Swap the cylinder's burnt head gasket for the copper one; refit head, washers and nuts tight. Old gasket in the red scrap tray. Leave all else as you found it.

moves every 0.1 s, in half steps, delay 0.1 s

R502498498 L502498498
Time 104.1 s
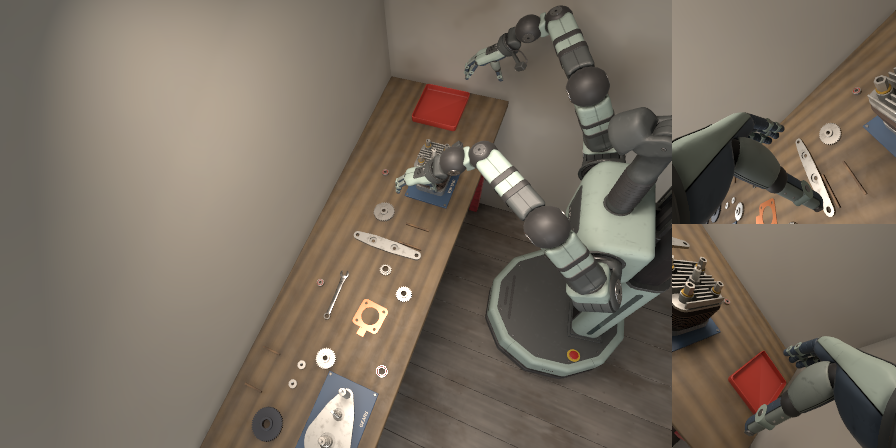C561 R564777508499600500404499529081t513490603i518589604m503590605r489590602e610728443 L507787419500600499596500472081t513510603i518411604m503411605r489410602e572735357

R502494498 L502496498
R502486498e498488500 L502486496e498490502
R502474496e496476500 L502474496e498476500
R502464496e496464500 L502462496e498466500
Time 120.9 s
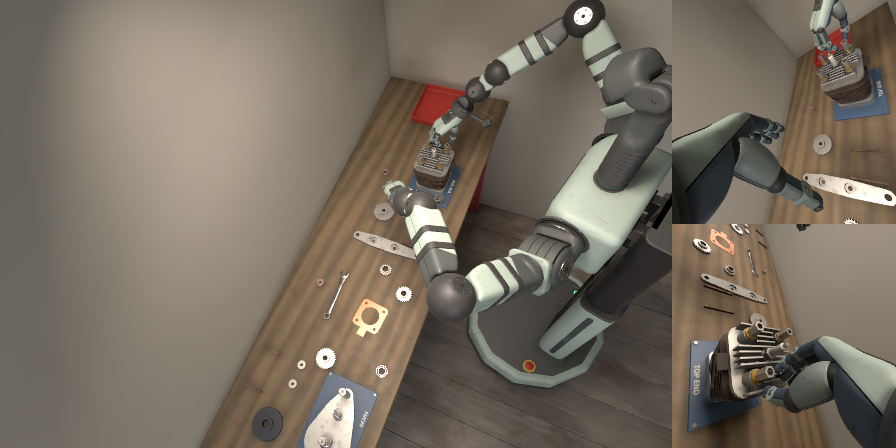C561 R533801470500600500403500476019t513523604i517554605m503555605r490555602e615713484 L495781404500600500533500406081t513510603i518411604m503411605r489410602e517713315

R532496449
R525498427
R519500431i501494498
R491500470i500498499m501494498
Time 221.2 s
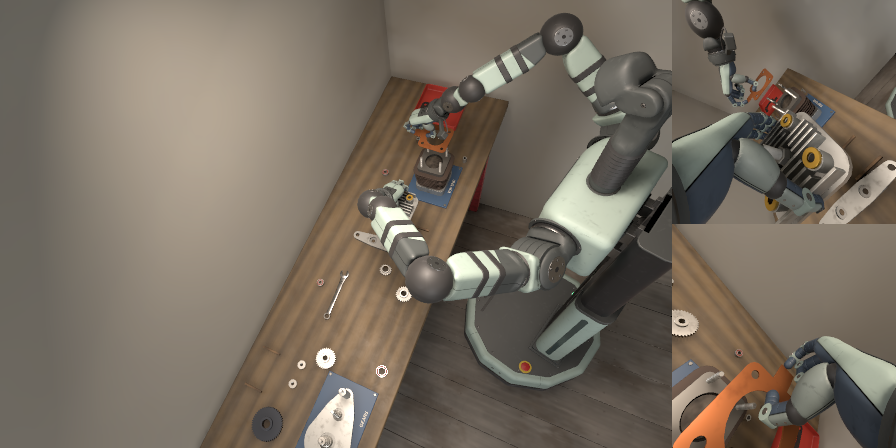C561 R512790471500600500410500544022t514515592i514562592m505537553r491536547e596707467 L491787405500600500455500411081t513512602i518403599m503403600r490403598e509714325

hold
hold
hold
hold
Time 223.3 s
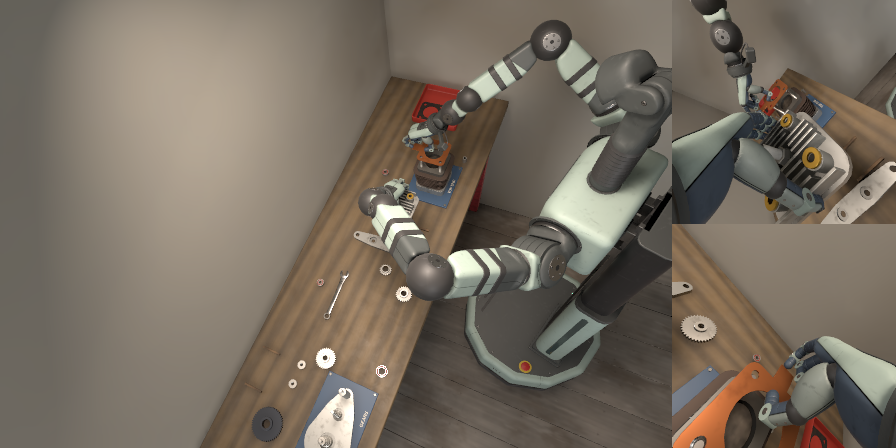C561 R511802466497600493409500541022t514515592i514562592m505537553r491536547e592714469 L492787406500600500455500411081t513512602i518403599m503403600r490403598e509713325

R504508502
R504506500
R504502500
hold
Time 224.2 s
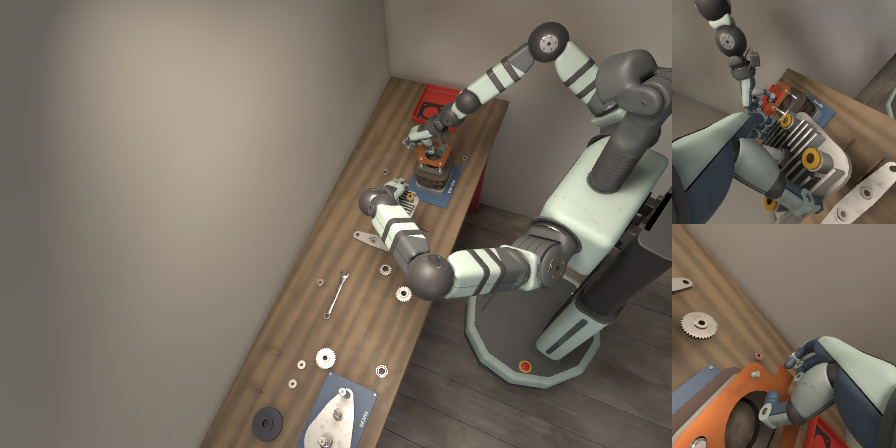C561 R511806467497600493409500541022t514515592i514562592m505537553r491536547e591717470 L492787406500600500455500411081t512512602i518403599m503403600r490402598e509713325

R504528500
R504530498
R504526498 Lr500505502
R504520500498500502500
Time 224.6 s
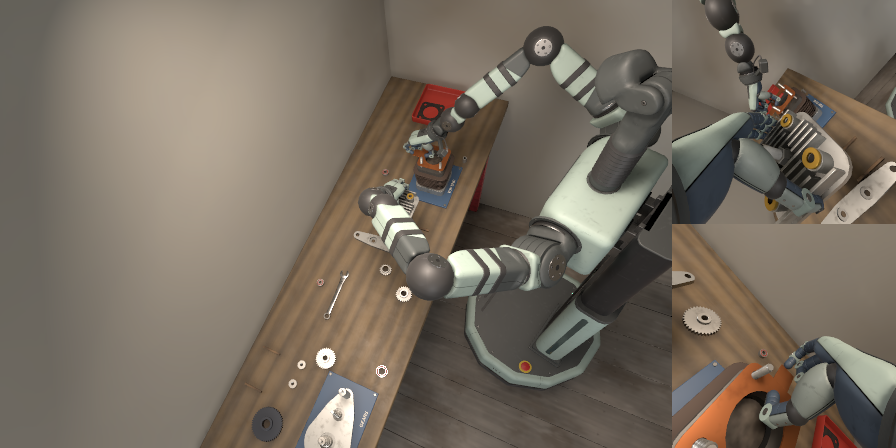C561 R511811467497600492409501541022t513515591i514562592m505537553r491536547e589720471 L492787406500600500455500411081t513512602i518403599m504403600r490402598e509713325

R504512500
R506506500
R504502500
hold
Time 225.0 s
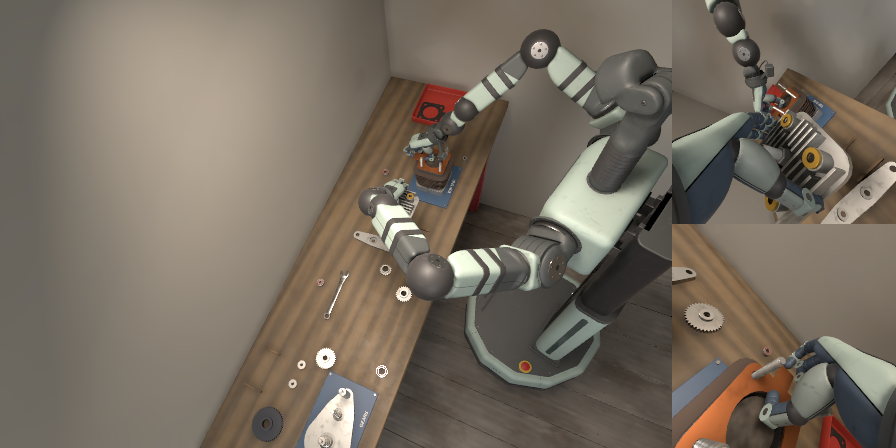C561 R511815467496600491409500541022t513515591i514562592m505537553r491536547e588722472 L492787406500600500455500411081t513512602i518403599m504403600r490403598e509713325

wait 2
Rt500509497i501491497
Rt501500500i500499500
Rt500499500i500501500
hold
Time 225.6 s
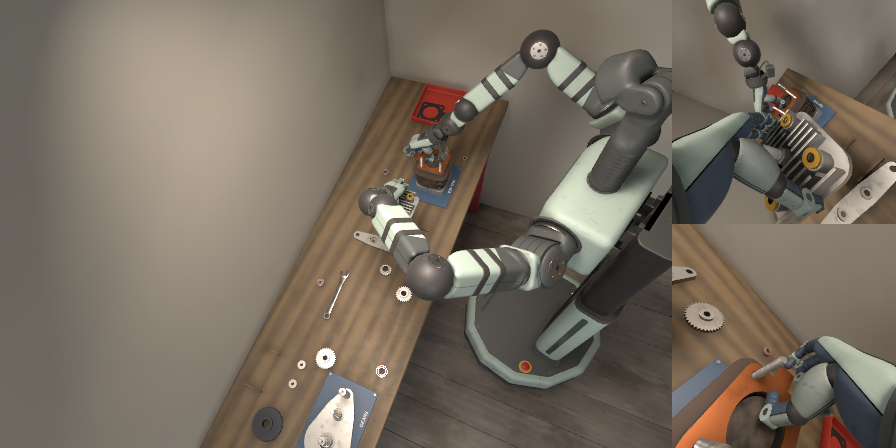C561 R511815467496600491409500541022t513515592i514562592m505537553r491536547e588722472 L492787406500600500455500411081t513512602i518403599m504403600r490403598e509713325

Rt500498500i500502500
Rt499496500i499505500m500499504r500499504
Rt498495500i499507500m500499506r500497505
Rt499497499i499505499m500499506r500498506
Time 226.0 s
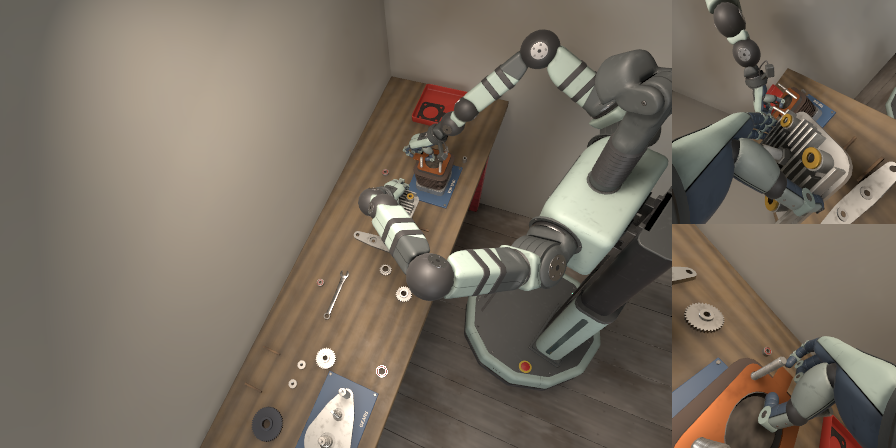C561 R511815467497600491409500541028t512511592i513567592m505536556r491535550e588722472 L492787406500600500455500411081t513512602i518403599m504403600r490403598e509713325

Rm500500505r500499505
Rm500500504
Rt501500500r500500502
hold
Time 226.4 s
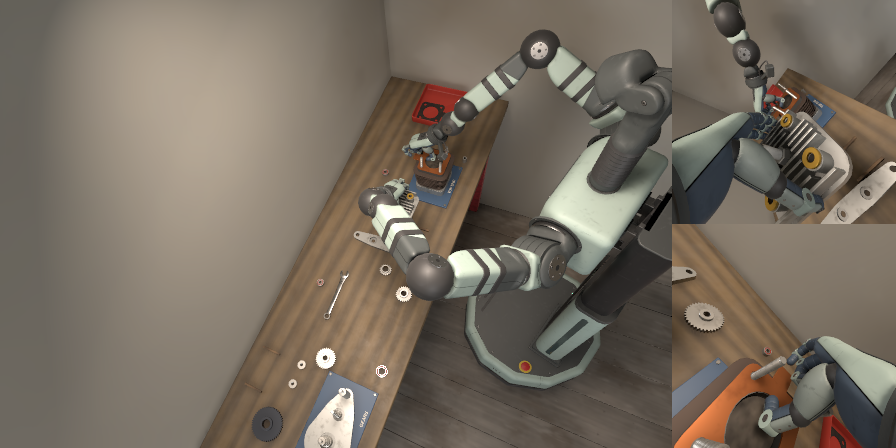C561 R511815467497600491409500541030t512510591i513569591m505536562r491534555e588722472 L492787406500600500455500411081t513512602i518403599m504403600r490403598e509713325

Rr500500501
R504496500
R504488500
R504474500
R504460500
R504446500
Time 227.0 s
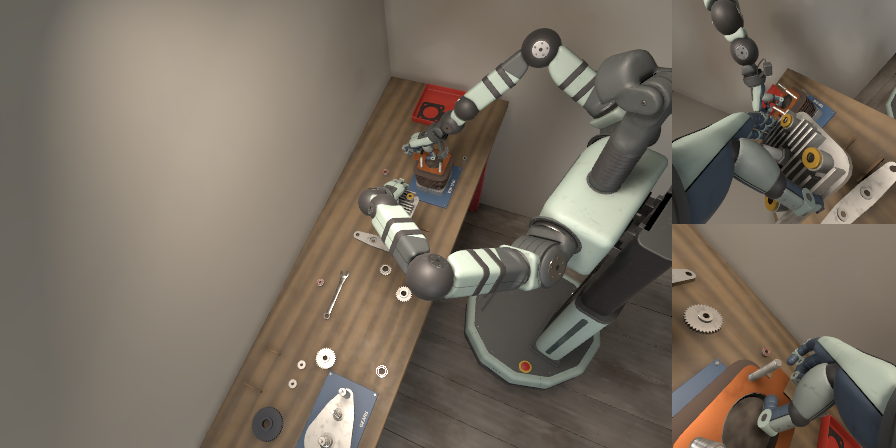C561 R511813467496600491409500541030t513510591i513569591m505536562r491534555e589720471 L492787406500600500455500411081t513512602i518403599m504403600r490403598e509713325

R510440502502500500500
R520442503502504498500 Lt500476503
R536452508502508498500e530470503 L508496508
R559464513504514498500 L517498521
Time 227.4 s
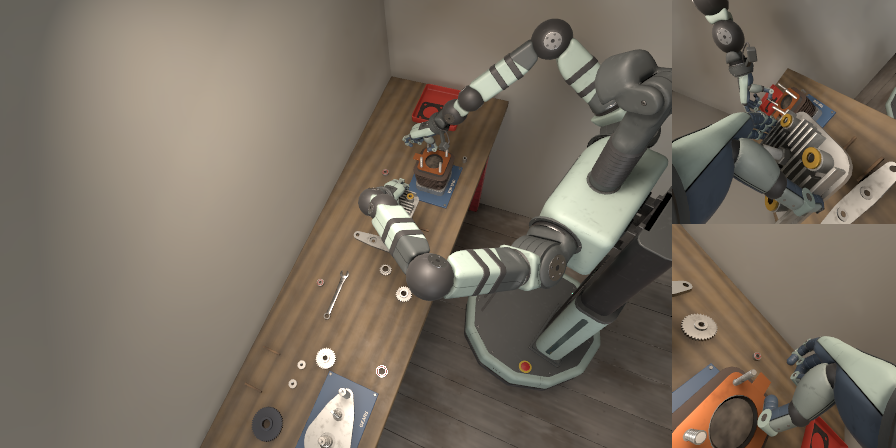C561 R512801467497600492409501542030t513510591i513569591m505536562r491534555e594713470 L492787406500600500455500411081t513512602i518403599m504403600r490403598e509713325

R579476519504520498500 L528498539
R591484522504524498500 L539500556
R597486522506524498500 L545502568502498500500
R597486522506524496500 L547502572
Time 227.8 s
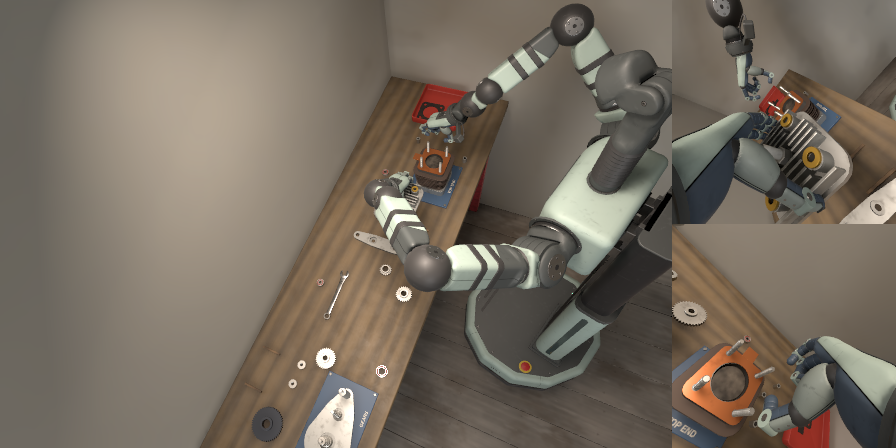C561 R527795470497600495416501554030t513510591i513569591m505536562r491534555e604705471 L497788414500600499455499411081t514512602i518403599m504403600r490403598e508713331

R593486520506522496500 L545502572
R587488518504522496500 L545502572
R573490515504518496500 L547502574502498500500
R552492510504514498500e524492501 L547502574
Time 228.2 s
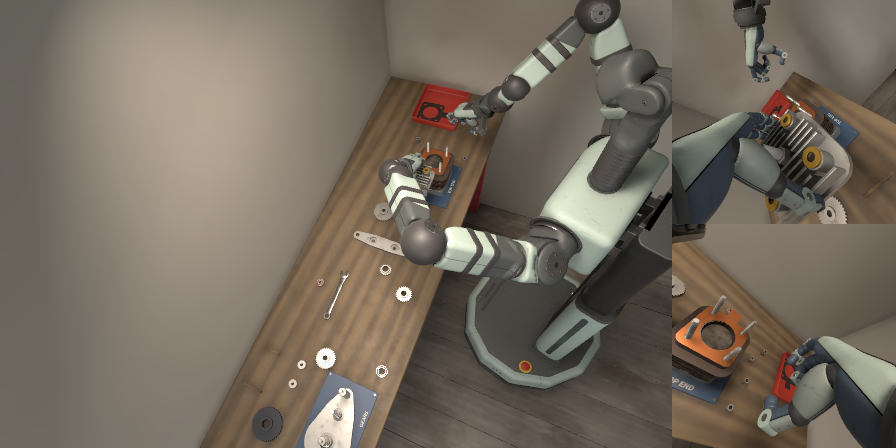C561 R547793474499600499426500568030t513510591i513569591m505536562r491534555e615699471 L506790430500600500456500410081t514512602i518403599m504403600r490403598e507712345

R530494505502508498500e512498503 L547502572
R512498501 L547502572502498500500
L545502570
L541506566t498476503i499517505m500510502e509518564
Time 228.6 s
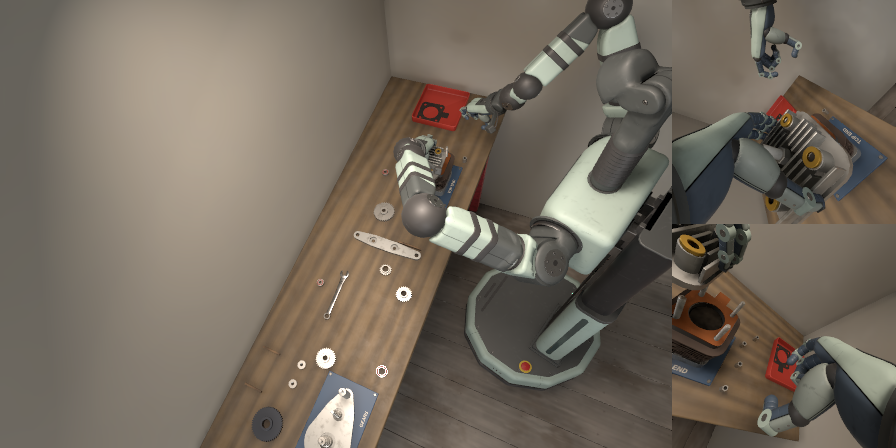C561 R554792476500600500431500572030t513510591i513569591m505536562r491534555e619697471 L516791446500600501457501410081t514512602i518403599m504403600r490403598e508712360

L534508553502500500500e506520554
L526512535
L515512519
R502498496 L506510506
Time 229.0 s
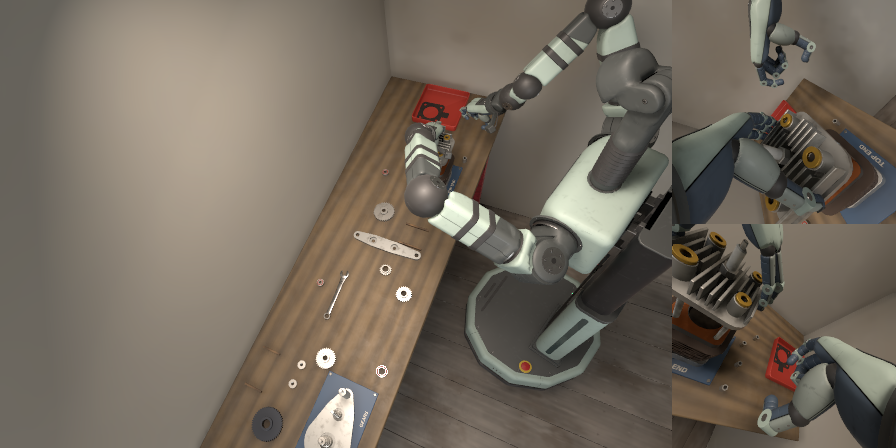C561 R554792476501600500431500572030t513510591i513569591m505536562r491534555e619697471 L524794459500600501457501410081t514512602i518403599m503403600r490403598e511716372

L502504498
L502500496t497476503i500517505
hold
hold
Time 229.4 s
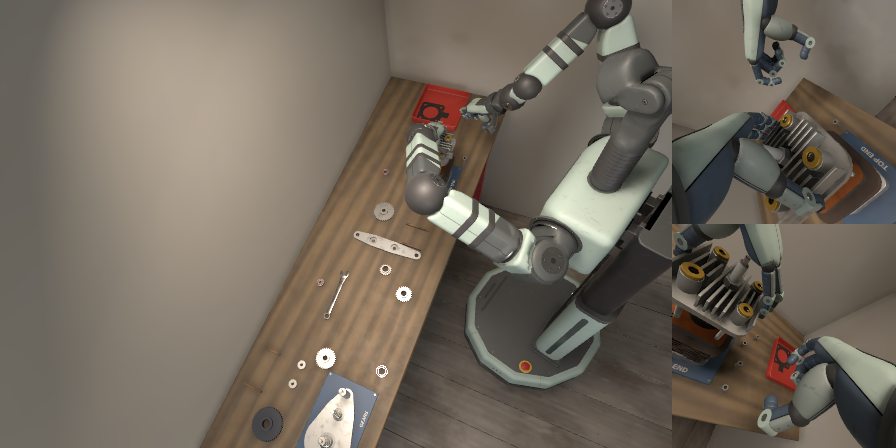C561 R554792476501600500431500572030t513510591i513569591m505536562r491534555e619697471 L524796459500600502457502410081t514512602i518403599m503403600r490403598e510716373

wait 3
R502498496
hold
R500498496
hold
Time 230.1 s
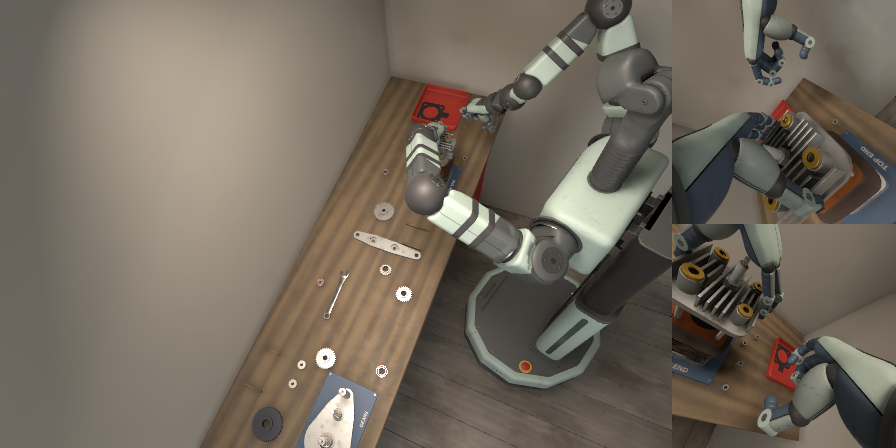C561 R554792476501600500431500572030t513510591i513569591m505536562r491534555e619697471 L524796459500600502457502410081t513512602i518403599m503403600r490403598e510716373

hold
L500500498
L500504496
L500510496
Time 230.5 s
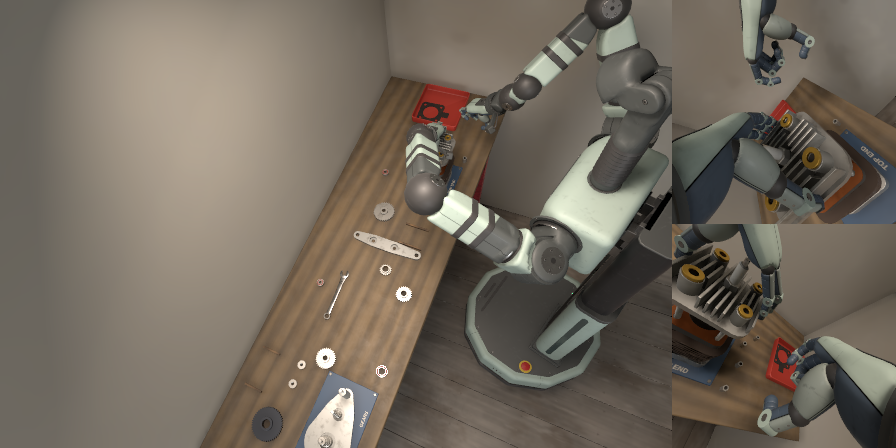C561 R554792476501600500431500572030t513510591i513569591m505536562r491534555e619697471 L524797459500600502457502410081t513512602i518403599m503403600r490403598e510717373

L502512496500502500500
L502510496
L502506498
Lt497475503r501503501
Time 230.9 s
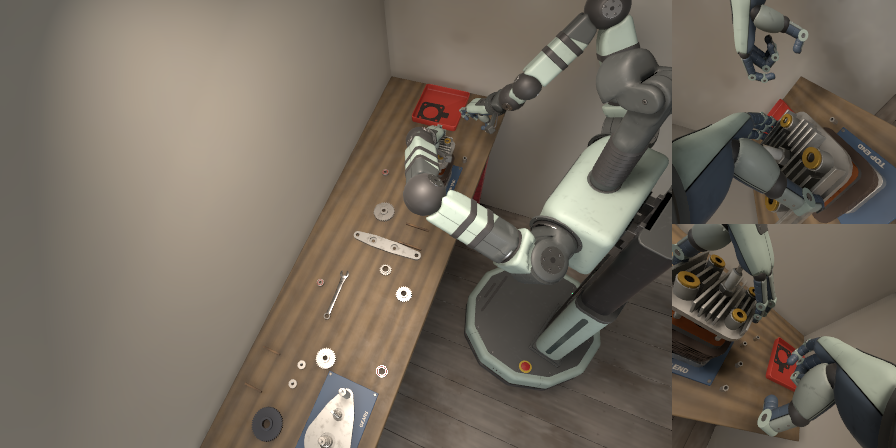C561 R554792476501600500431500572030t513510591i513569591m505536562r491534555e619697471 L524800459501600501457501410081t513512602i518403599m503403600r490403598e510718373

hold
hold
L502504498
L502514498
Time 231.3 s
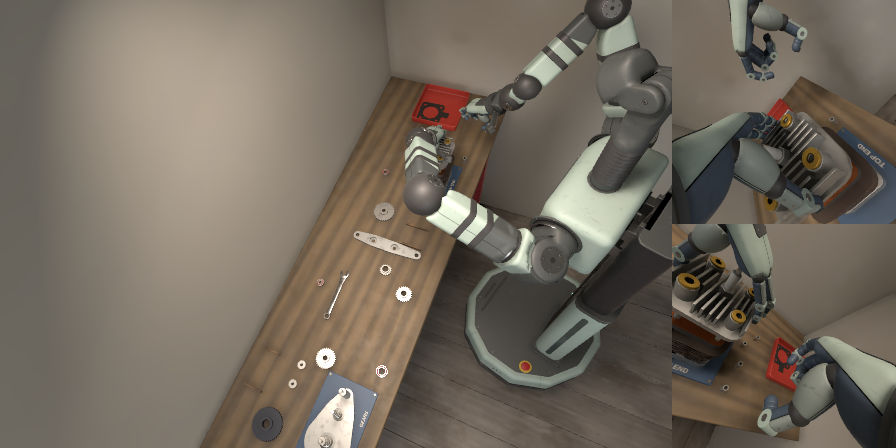C561 R554792476501600500431500572030t513510591i513569591m505536562r491534555e619697471 L524801459501600501457501410081t512512602i518403599m504403600r490402598e509719374

L502524498
L502526498
L504520498
L502510498
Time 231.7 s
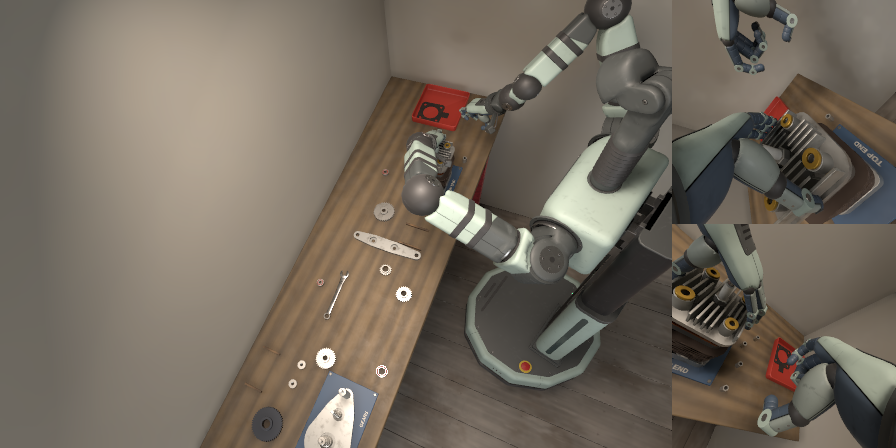C561 R554792476501600500431500572030t513510591i513569591m505536562r491534555e619697471 L524806459501600501457501410081t512512602i518403599m504403600r490402598e509721375

L502506498
L502506498
L502510498
L502512498t499476503r499504501
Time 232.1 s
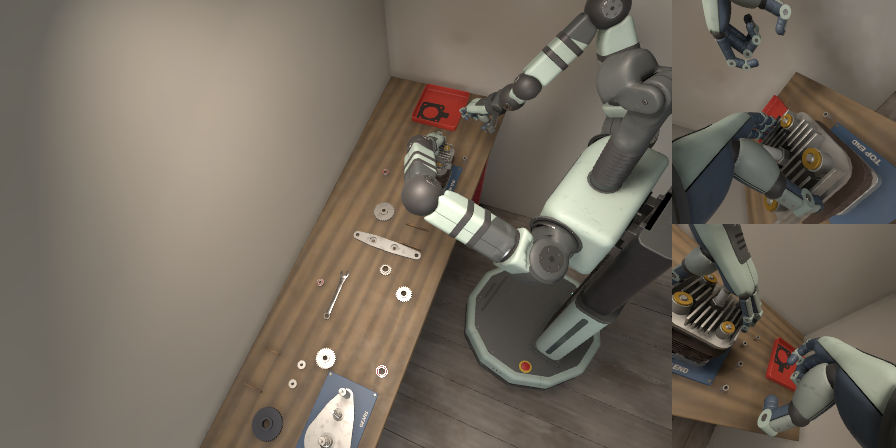C561 R554792476501600500431500572030t513510591i513569591m505536562r491534555e619697471 L524809459501600501457501410081t512512602i518403599m504403600r490402598e508723376

L500510498
L500506498
Lt500476503r500502501
hold
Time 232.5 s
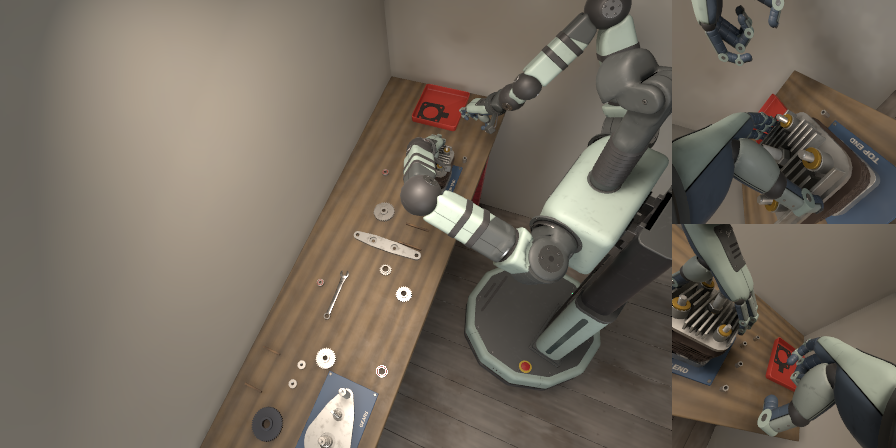C561 R554792476501600500431500572030t513510591i513569591m505536562r491534555e619697471 L524811459501600501457502410081t512512602i518403599m503403600r489403598e508725377

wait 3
Rt500498503i500502505m500500504r500500501
Rt502493509i501509511m499503517r500499511
Rt501487512i502515512m498520535r499510534
Rt499483509i503514508m498546537r498536544
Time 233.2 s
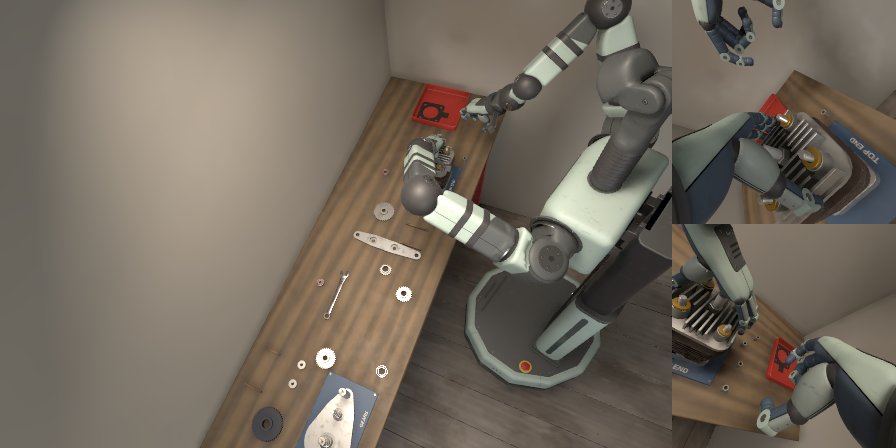C561 R554792476501600500431500572039t514505597i513576600m505537574r492532563e619697471 L524811459500600501457501410081t513512602i518403599m503403600r489402598e508725377

Rt499487503i504510502m499545524r498557532
Rt499494500m500534507r499542513
Rt500497500i502501500m500516500r500524500
Ri501500500r500509499
